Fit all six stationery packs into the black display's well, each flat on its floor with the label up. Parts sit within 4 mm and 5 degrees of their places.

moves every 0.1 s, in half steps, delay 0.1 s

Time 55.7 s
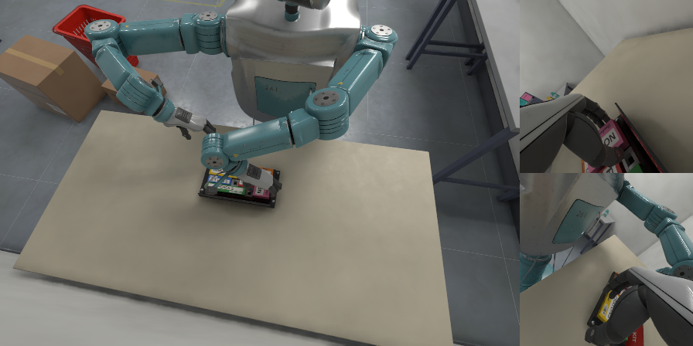C566 R448658354500600500599500483065t515506625i521586625m504587625e384617413 L495675315504600501402504519046t515483624i521422626m504422625e535614338

L504508497501500504500e511510492
L504506497501500506500e518512488
L504504499
hold
L500500500
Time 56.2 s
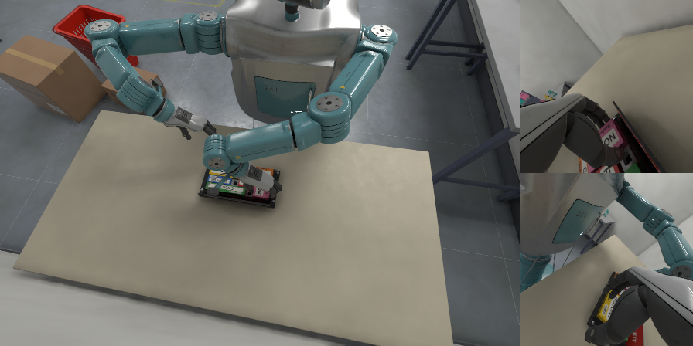C566 R448658354500600500599500483065t515506625i521586625m504587625e384617413 L495676314501600501402501519046t516483624i521422626m504422625e537616337

hold
Lt501492499i499505499m500502500
Lt501497500i500502500m500501500
L500502500t500501500i500499500m500499500
Lt500502500i500499500m500499500
Lt500502500i500498500m500498500
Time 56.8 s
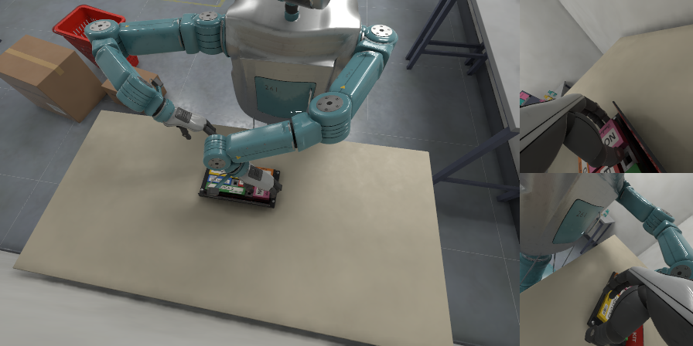C566 R448658354500600500599500483065t515506625i521586625m504587625e384617413 L495676314501600501402501519048t516484624i521421626m504421625e537616337

L500494500t500503500i500498500m500498500
L500482500t500507500i500495500m500494500
L500464498t500508500i500493500m500493500e499470504
L500448500m500495500e502452508
L506430499i500497500e506438509
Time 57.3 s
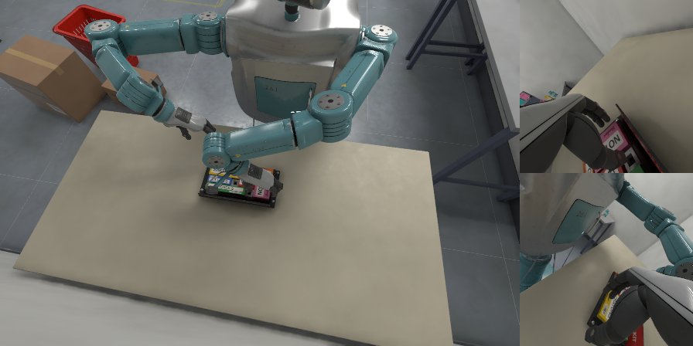C566 R448658354500600500599500483065t515506625i521586625m504587625e384617413 L495671314501600501402501519062t515491624i521415626m504414625e537610337

L516420497e516430509
L527422494e526432505
Re500498500 L536434495e537442501
L538452494e538458496
L533468493e532472496
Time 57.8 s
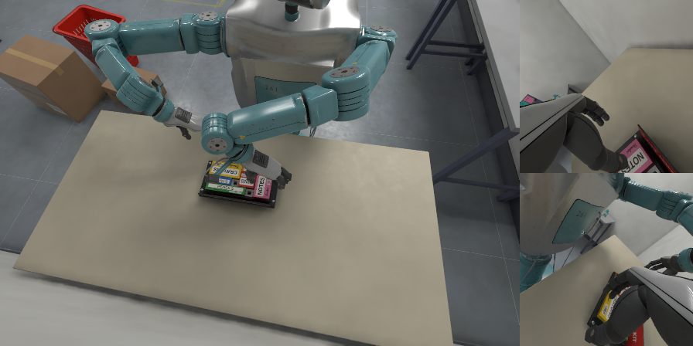C566 R448658354500600500599500483065t515506625i521586625m504587625e384617413 L501652313501600501402501519065t515493624i521413626m504413625e544594338

L520486496e518484498
L506496499
hold
hold
hold
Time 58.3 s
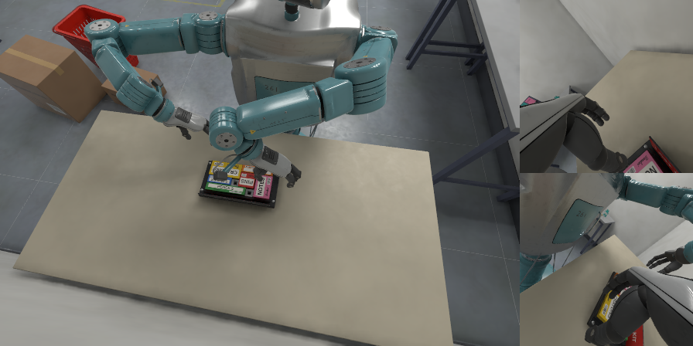C566 R448658354500600500599500483065t515506625i521586625m504587625e384617413 L505649312501600501402501519065t515493624i521413626m504413625e547592338

hold
hold
hold
hold
hold
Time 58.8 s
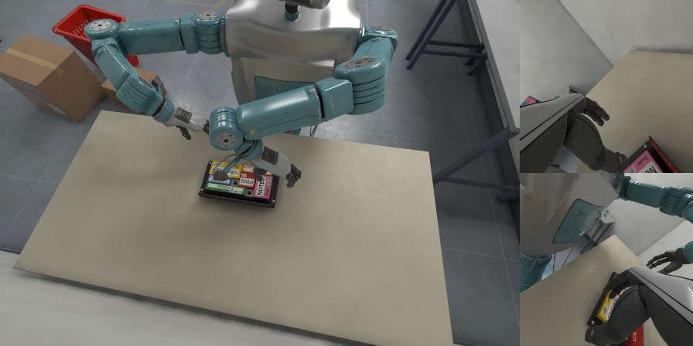C566 R448658354500600500599500483065t515506625i521586625m504587625e384617413 L505649312501600501402501519065t515493624i521413626m504413625e546592338

hold
hold
hold
hold
hold
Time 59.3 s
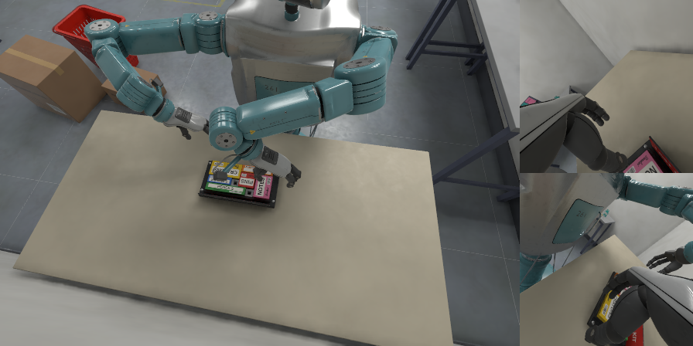C566 R448658354500600500599500483065t515506625i521586625m504587625e384617413 L505649312501600501402501519065t515493624i521413626m504413625e546592338

done
